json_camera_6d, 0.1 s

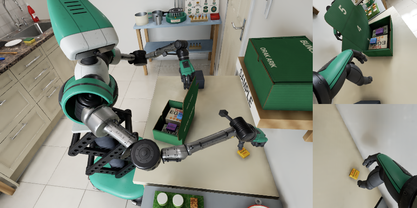R 392 173 758, 11 72 69, 88 -39 26, 54, tips 15 13 125, 24 81 126, 6 81 125, -10 40 66, -21 40 59. L 167 -121 1036, 12 71 69, -19 -67 72, 54, tips 15 -12 125, 24 -81 126, 7 -81 125, -10 -40 66, -22 -39 59. Base. Camera 784, -11 -72 -69
{"right": {"position": [0.392, 0.173, 0.758], "rotation": [-0.454, -0.580, 0.676, 0.884, -0.386, 0.263], "gripper": 0.054, "thumb": [0.015, 0.013, 0.125], "index": [0.024, 0.081, 0.126], "middle": [0.006, 0.081, 0.125], "ring": [-0.010, 0.040, 0.066], "little": [-0.021, 0.040, 0.059]}, "left": {"position": [0.167, -0.121, 1.036], "rotation": [-0.974, 0.217, -0.061, -0.194, -0.668, 0.718], "gripper": 0.054, "thumb": [0.015, -0.012, 0.125], "index": [0.024, -0.081, 0.126], "middle": [0.007, -0.081, 0.125], "ring": [-0.010, -0.040, 0.066], "little": [-0.022, -0.039, 0.059]}, "base": [0.000, 0.000, 0.000]}

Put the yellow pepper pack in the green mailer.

{"right": {"position": [0.403, 0.170, 0.759], "rotation": [-0.454, -0.570, 0.685, 0.883, -0.389, 0.262], "gripper": 0.054, "thumb": [0.015, 0.013, 0.125], "index": [0.024, 0.082, 0.126], "middle": [0.006, 0.082, 0.125], "ring": [-0.010, 0.040, 0.065], "little": [-0.021, 0.039, 0.059]}, "left": {"position": [0.166, -0.121, 1.036], "rotation": [-0.974, 0.217, -0.061, -0.194, -0.667, 0.719], "gripper": 0.055, "thumb": [0.015, -0.012, 0.125], "index": [0.024, -0.082, 0.126], "middle": [0.007, -0.082, 0.125], "ring": [-0.010, -0.041, 0.066], "little": [-0.021, -0.039, 0.059]}, "base": [0.000, 0.000, 0.000]}
